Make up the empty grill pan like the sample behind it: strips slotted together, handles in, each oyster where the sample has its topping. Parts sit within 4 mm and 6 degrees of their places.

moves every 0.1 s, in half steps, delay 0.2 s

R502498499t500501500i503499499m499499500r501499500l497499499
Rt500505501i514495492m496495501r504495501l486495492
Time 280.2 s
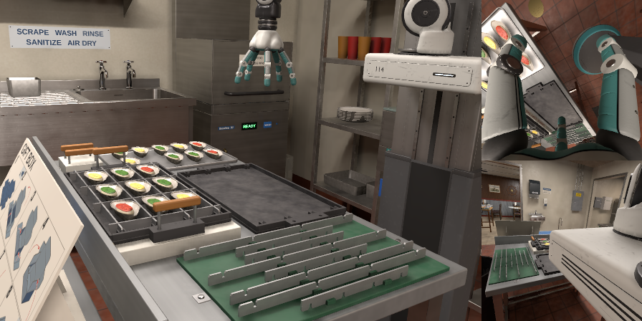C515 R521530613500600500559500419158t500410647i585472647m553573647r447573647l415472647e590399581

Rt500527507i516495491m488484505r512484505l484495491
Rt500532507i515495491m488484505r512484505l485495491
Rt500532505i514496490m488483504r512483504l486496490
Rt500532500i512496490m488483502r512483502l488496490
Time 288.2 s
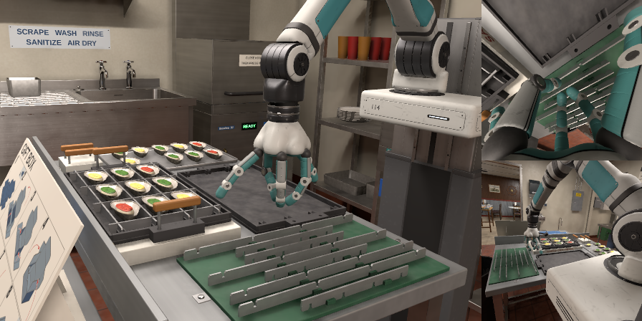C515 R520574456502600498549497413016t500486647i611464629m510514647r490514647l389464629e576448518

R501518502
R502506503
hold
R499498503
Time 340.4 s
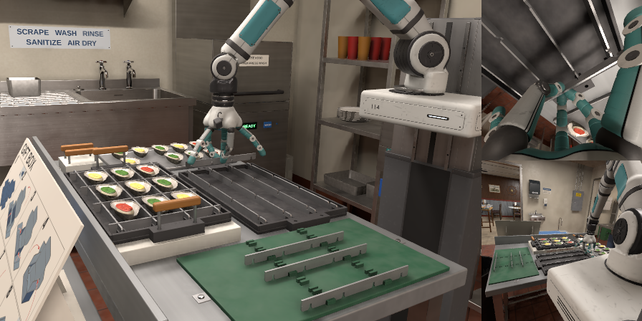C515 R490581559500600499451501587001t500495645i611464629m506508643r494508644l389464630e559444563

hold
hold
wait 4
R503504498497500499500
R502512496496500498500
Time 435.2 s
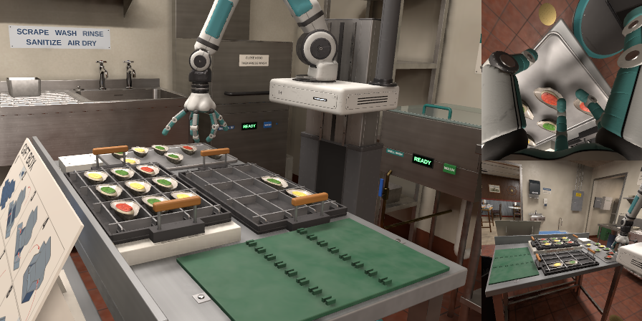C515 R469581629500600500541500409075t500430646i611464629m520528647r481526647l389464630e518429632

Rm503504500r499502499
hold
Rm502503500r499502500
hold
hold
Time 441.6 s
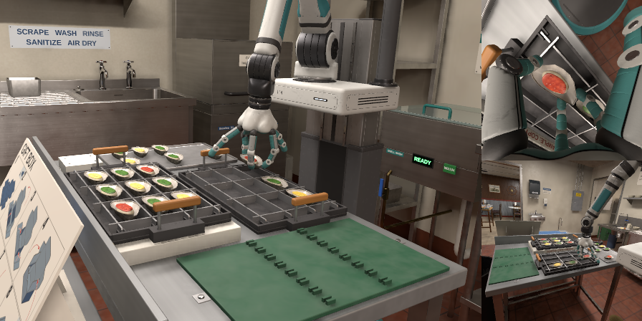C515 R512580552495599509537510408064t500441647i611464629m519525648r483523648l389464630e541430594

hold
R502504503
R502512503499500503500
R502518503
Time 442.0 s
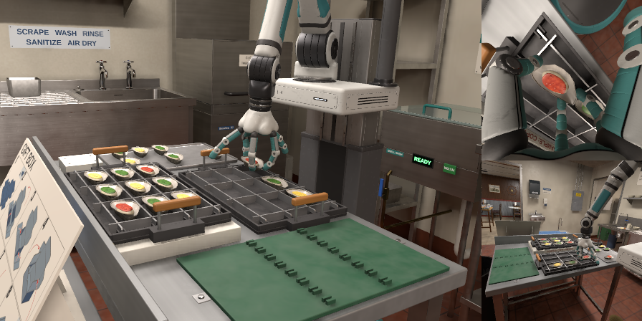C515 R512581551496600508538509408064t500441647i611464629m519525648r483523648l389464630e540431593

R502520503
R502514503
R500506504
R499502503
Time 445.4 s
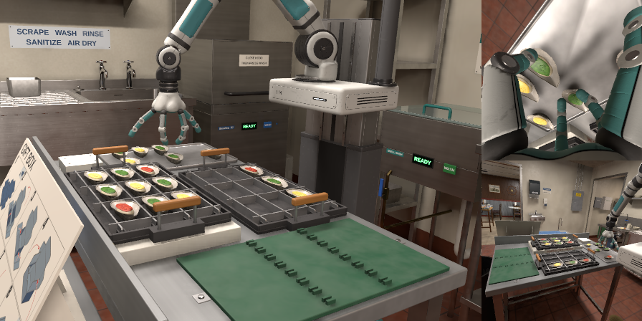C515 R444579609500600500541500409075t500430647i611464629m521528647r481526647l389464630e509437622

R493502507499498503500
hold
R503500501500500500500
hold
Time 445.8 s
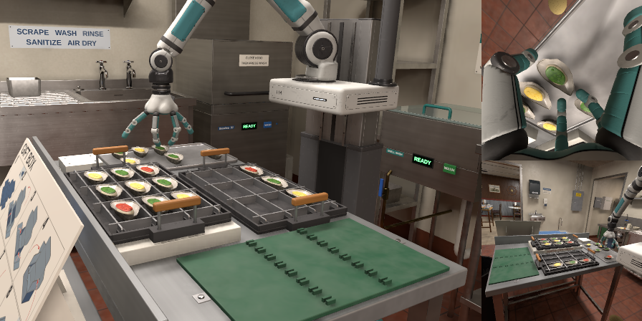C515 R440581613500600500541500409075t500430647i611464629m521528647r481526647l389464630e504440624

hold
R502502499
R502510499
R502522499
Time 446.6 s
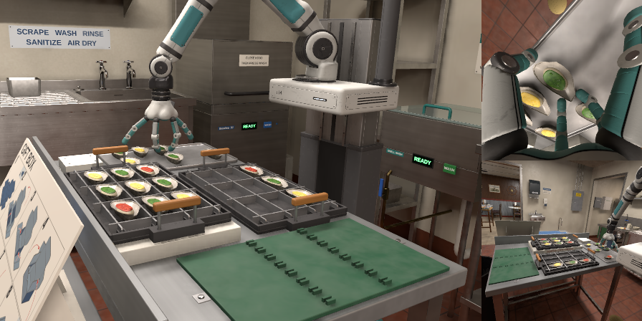C515 R440587612500600500541500409075t500430647i611464629m521528647r481526647l389464630e502443624

hold
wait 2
Rt500511499m497497500r503497500
hold
Rm497496500r503496500
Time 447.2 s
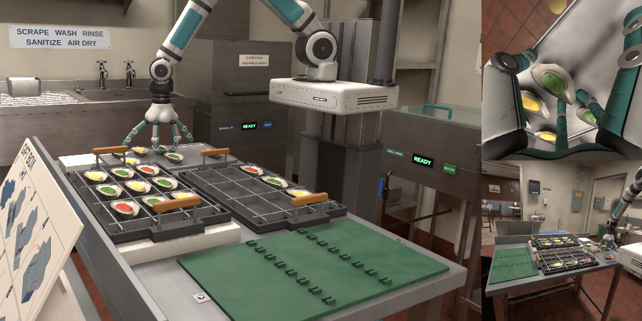C515 R440588612500600500541500409075t500430647i611464629m521528647r481526647l389464630e501444624

Rt500505500m497496500r503496500
Rt500506501
Rt500508501r503496499
Rt500510501m496495499r504495499
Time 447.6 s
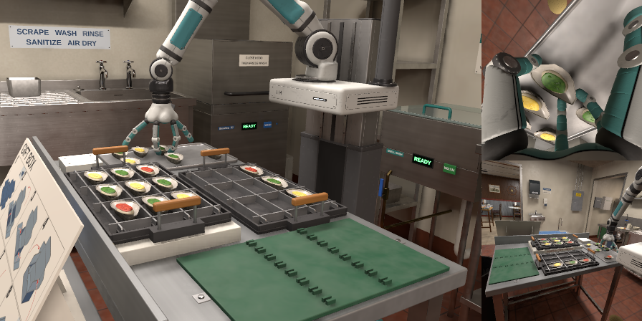C515 R440588612500600500541500409066t500438646i611464629m519526647r483524648l389464630e501444624

Rt500510501m495494498r505494498
Rt500510500m494493497r505493497
Rt500508499
hold
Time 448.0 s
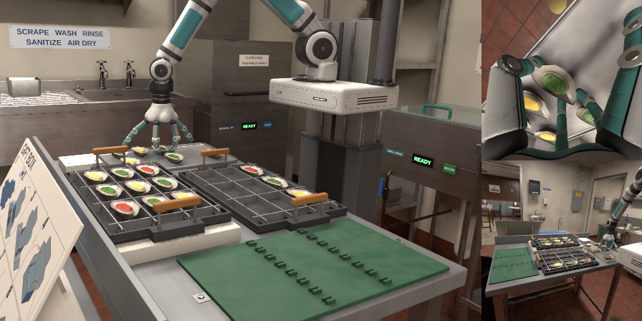C515 R440588612500600500541500409064t500442648i611464629m519527648r483523649l389464630e501444624

hold
R501490502
R502480499
R509460492
R518440479
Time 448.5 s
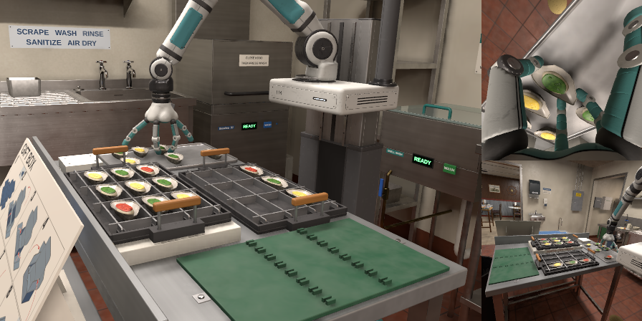C515 R440587612500600500541500409063t500442647i611464629m519526648r483522648l389464630e501444624

R535426457
R552426432503500501500
R571440409
R583458395501500502500
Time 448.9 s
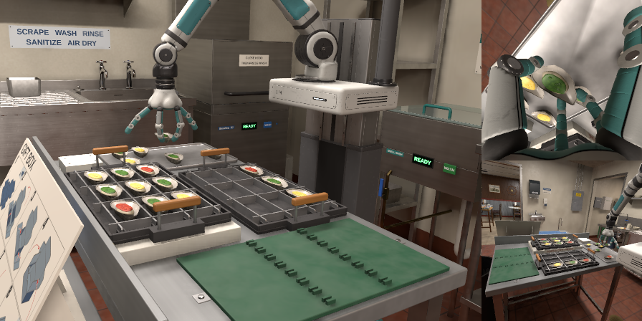C515 R445574605500600500541500409063t500442647i611464629m519526648r483522648l389464630e509437622

R586478388501502502500
R586492388
R586500388502500499500
R588500387502500499500
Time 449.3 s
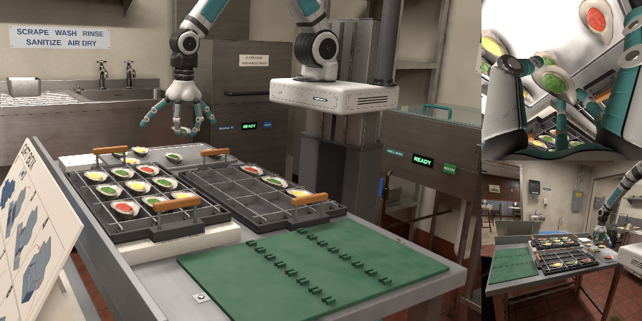C515 R462567582498600502540503408063t500442647i611464629m519526648r483522648l389464630e523429615

R588500387500502500500
R589500389500502500500
R589500389500502500500
R586502388501500502500
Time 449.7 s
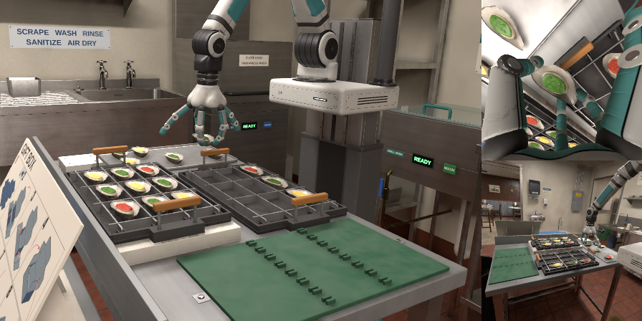C515 R480567557497600504539505408063t500442647i611464629m519526648r483522648l389464630e530429604

R585510386503500501500
R586518388
R586528388500502500500
R586534388500502500500
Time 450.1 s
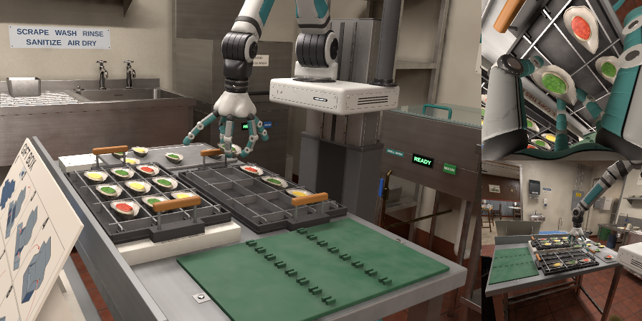C515 R499568532496600507539508408063t500442647i611464629m519526648r483522648l389464630e537433592

R585538391
R581538396500500500500
R567532414
R552522435500502500500
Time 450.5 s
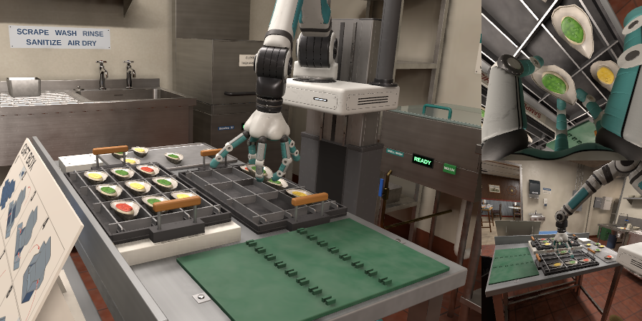C515 R517576507496600508538509408063t500442647i611464629m519526648r483522648l389464630e542443576

R531512462
R513504483
R502500496
hold
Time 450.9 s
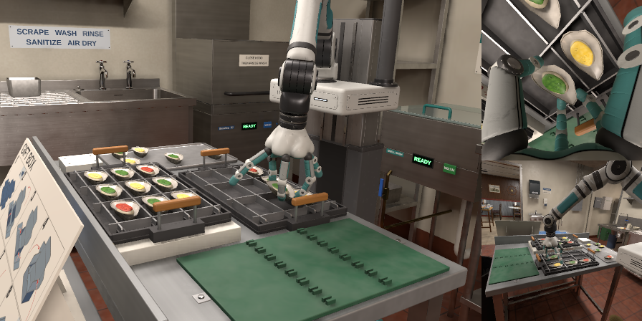C515 R526581494495599509537510408063t500442647i611464629m519526648r483522648l389464630e547452566

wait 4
R499496503
hold
R499496503
hold
hold
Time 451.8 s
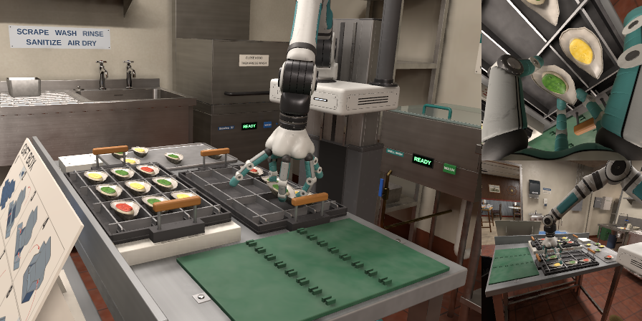C515 R526581494496600509537510408063t500442647i611464629m519526648r483522648l389464630e547453565

R500504504
R501512506
R500516504500502500500
R500516504
R499512503
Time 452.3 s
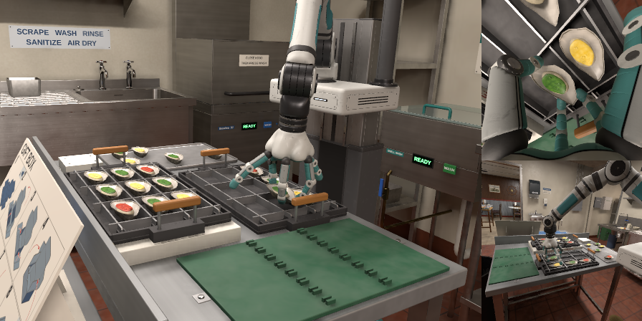C515 R526583494496600509537510408063t500442647i611464629m519526648r483522648l389464630e547454565

R499506503
hold
hold
hold
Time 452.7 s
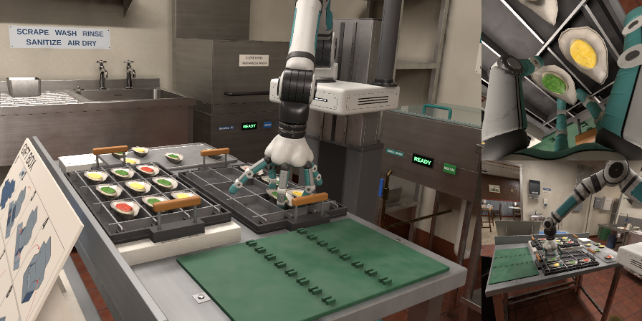C515 R526586494496600509536510407063t500442647i611464629m519526648r483522648l389464630e547455564

Rt500486499m500499500r500499500
Rm500499500r500499500
Rt500486498m500501500r501500500
Rt500492499r500501500
Rt500500501m500501500
R502500503t500504501
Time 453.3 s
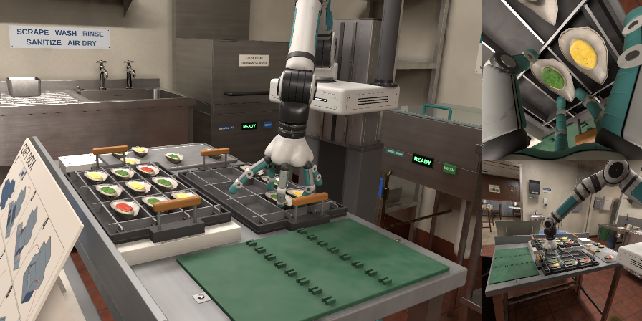C515 R526586494496600509536510407071t500429646i611464629m519526648r483522648l389464630e547455564

Rt500506501r500501500
R499498503m501501499r499502499
hold
Rt500501500
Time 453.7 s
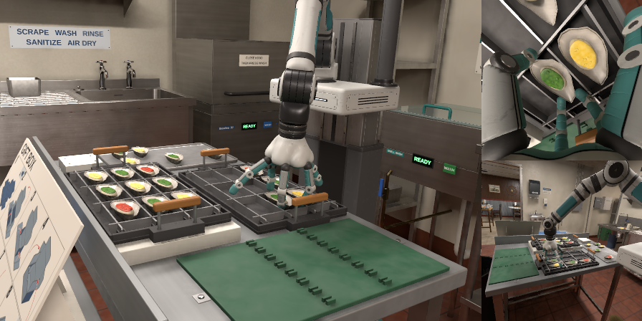C515 R526586494496600509536510407071t500430647i611464629m519527648r483522648l389464630e547455564

hold
hold
R502490503
R502478503
R502464503497500499500
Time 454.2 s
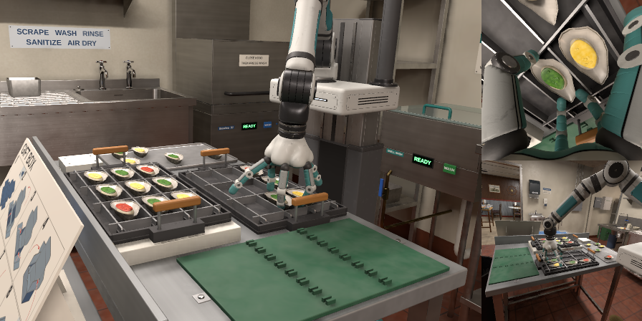C515 R526586494496600509536510407072t500432647i611464629m520528647r482524647l389464630e547455564

R504456502493500497500
R512466504482500490500
R519484505471500487500
R518500506472500489500
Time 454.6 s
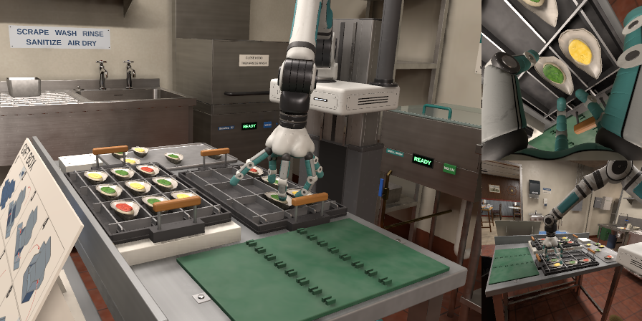C515 R527579494497600507536507407072t500432647i611464629m520528647r482524647l389464630e547451567

R512506504480500491500
R504506502
hold
hold
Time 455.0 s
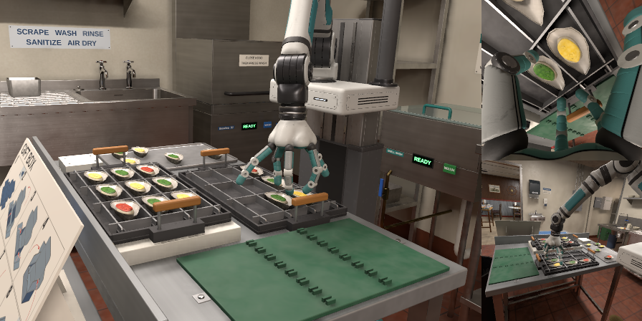C515 R530579494504599488536487408072t500432647i611464629m520528647r482524647l389464630e547445572

hold
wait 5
R502500503
R502504503
R502508503
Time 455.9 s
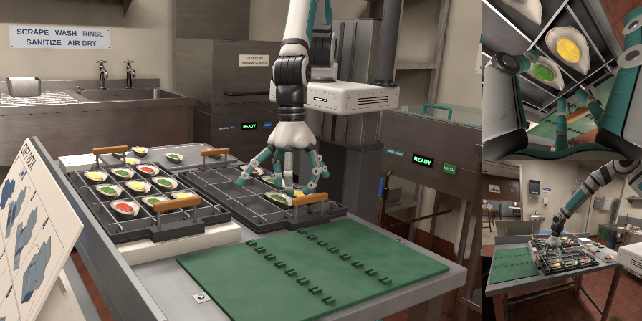C515 R530579494505599487536486408072t500432647i611464629m520528647r482524647l389464630e546445572

R502510503
R501508502
R499508503
R499504503
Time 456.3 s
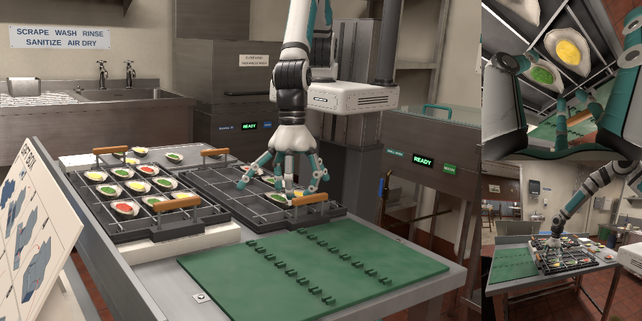C515 R531581494505599488536487408072t500432647i611464629m520528647r482524647l389464630e546446571

hold
R501498502
R500500500
R499500498
R499500498
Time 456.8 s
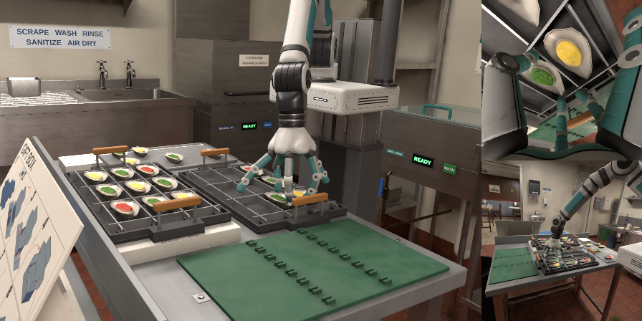C515 R531582494505599487536486408072t500432647i611464629m520528647r482524647l389464630e546447571

hold
R500498500t500499500
Rt500498500
Rt500498500
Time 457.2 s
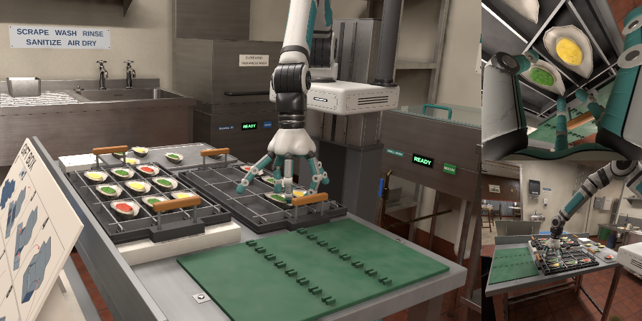C515 R530583494505599488536487408072t500432647i611464629m520528647r482524647l389464630e546447570

R501498502t500498500
Rt500501500
Rt500502500
Rt500503500
hold
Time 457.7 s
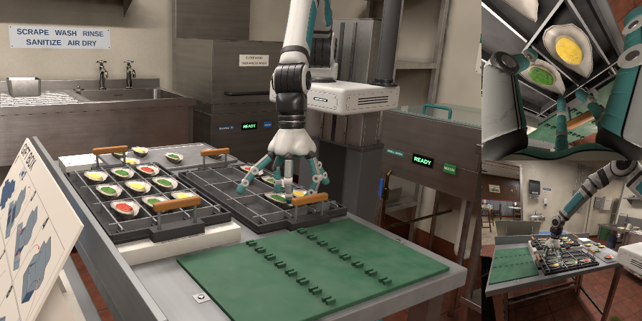C515 R531583493505599488536487408074t500430647i611464629m520528647r482524647l389464630e546447570

R500496504
R501492506
R501484506
R500480504
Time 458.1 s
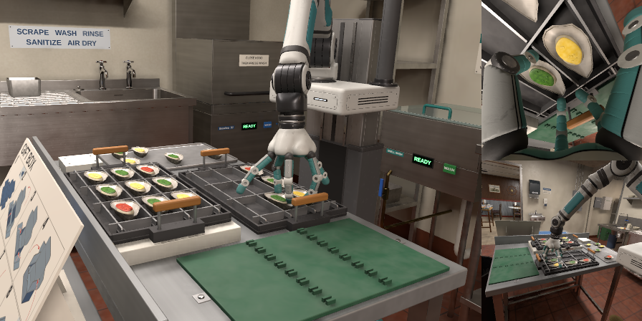C515 R531583493505599487536487408072t500432647i611464629m520528647r482524647l389464630e546447570

R499482503
R499488503
hold
hold
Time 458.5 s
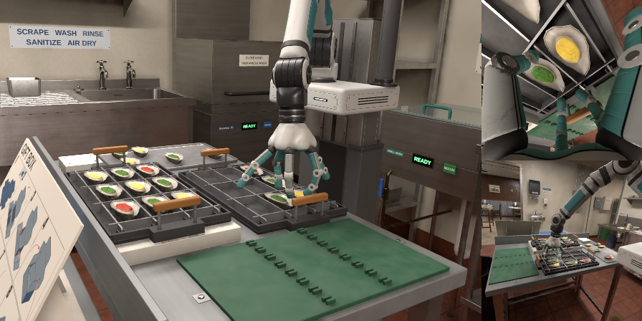C515 R531580494505599487536486408072t500432647i611464629m520528647r482524647l389464630e546445572

hold
R497490507
R489480512
R469462529500498500500
R447452547
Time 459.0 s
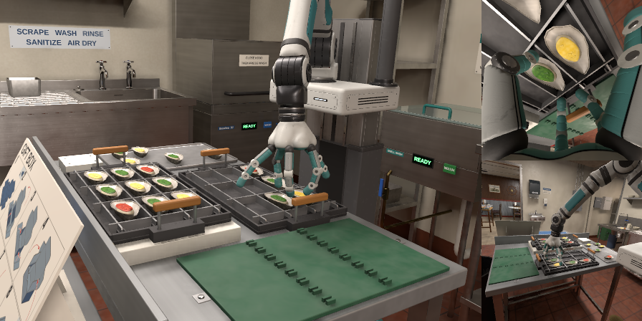C515 R530579494505599487536486408072t500432647i611464629m520528647r482524647l389464630e546445572

R422458565501496502500
R404474581504496502500
R395488589504496502500
R392496591504496502500
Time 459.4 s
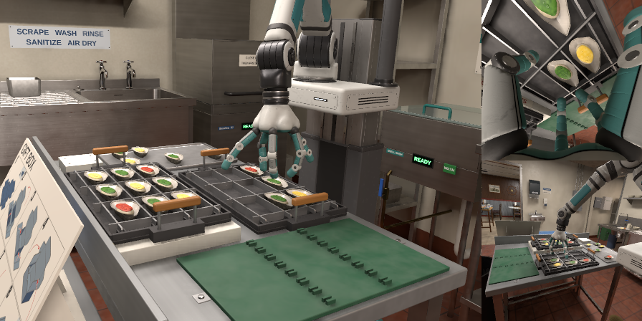C515 R519570503505599488538487408072t500432647i611464629m520528647r482524647l389464630e543438581

R390498592504496502500
R390498592504496502500
R391498594504496502500
R393498592504496502500
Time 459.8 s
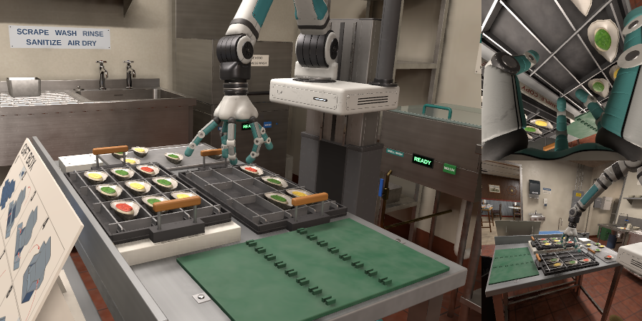C515 R496569523504599490541489409072t500432647i611464629m520528647r482524647l389464630e534435590

R392498591504496502500
R390500592505498504500
R390500592505498504500
R390498592504496502500
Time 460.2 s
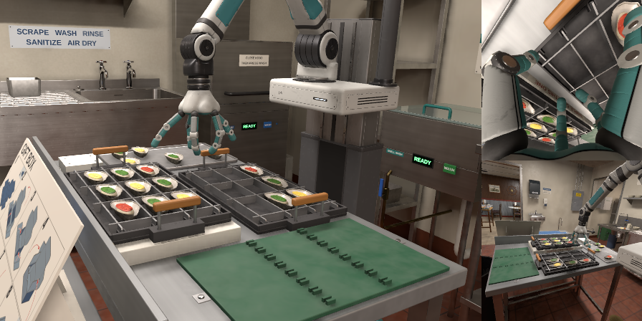C515 R473569543504600492544491410072t500432647i611464629m520528647r482524647l389464630e524435598

R390502592504496502500
R390510592505496504500
R392520591505496504500
R392526591504496502500
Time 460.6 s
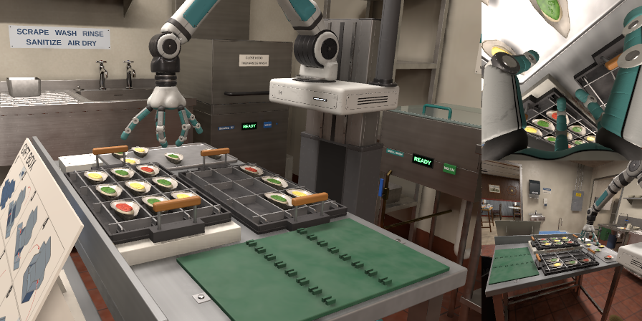C515 R449569563503600495546494411072t500432647i611464629m520528647r482524647l389464630e513439605

R393532590504496502500
R399534584
R417530571502498503500
R437522553503498505500
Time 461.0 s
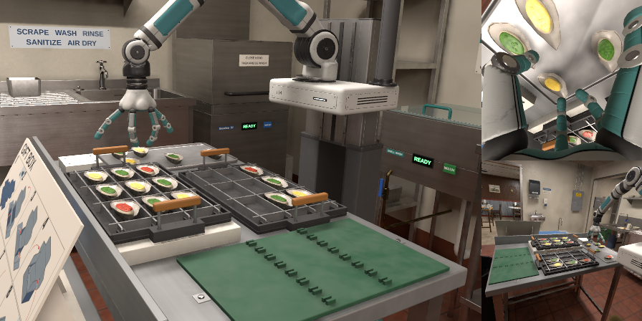C515 R425575583502600498549497413072t500432647i611464629m520528647r482524647l389464630e499449612

R463512532
R483506515
hold
hold
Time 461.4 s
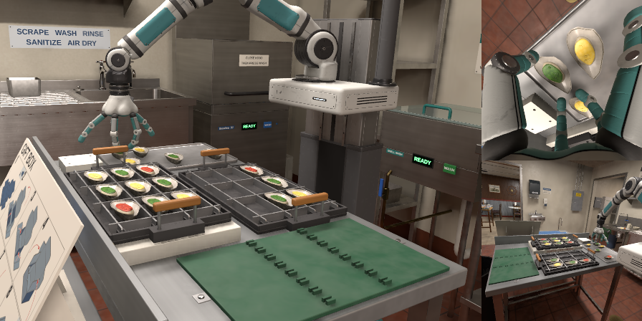C515 R411581595500600499550499413072t500432647i611464629m520528647r482524647l389464630e491458616

R502496499
hold
hold
hold
